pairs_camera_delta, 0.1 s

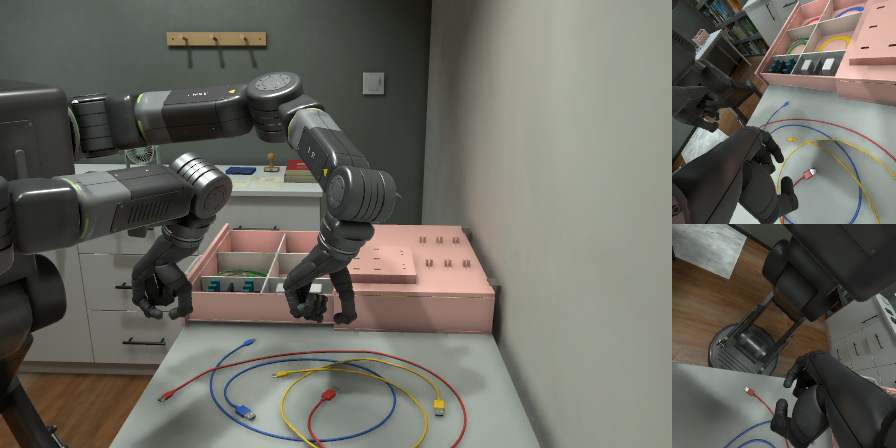R -249 144 867, 18 96 21, -87 6 49, 8, tips 18 31 106, 18 63 108, 6 44 74, -10 40 66, -22 39 60. L -10 150 854, 17 97 19, 80 -3 -60, 11, tips 18 -29 107, 18 -65 108, 6 -43 74, -10 -40 66, -22 -39 60. Base. Camera 1324, 0 -95 -31

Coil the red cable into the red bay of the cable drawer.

R: position x=+1 y=+2 z=-5 rotation rx=+0.1 ry=+0.1 rz=+0.0 grip=+1 thumb thumb_x=+0 thumb_y=+0 thumb_z=+0 index index_x=+0 index_y=+0 index_z=+0 middle middle_x=+0 middle_y=+0 middle_z=+0 ring ring_x=+0 ring_y=-1 ring_z=-1 little little_x=+0 little_y=+0 little_z=+0 | L: position x=+0 y=+2 z=-5 rotation rx=+0.1 ry=+0.1 rz=+0.1 grip=+1 thumb thumb_x=+0 thumb_y=+0 thumb_z=+0 middle middle_x=+0 middle_y=+0 middle_z=+0 little little_x=+0 little_y=+0 little_z=+0 | base forward=+0 left=+1 turn_left=+0.0
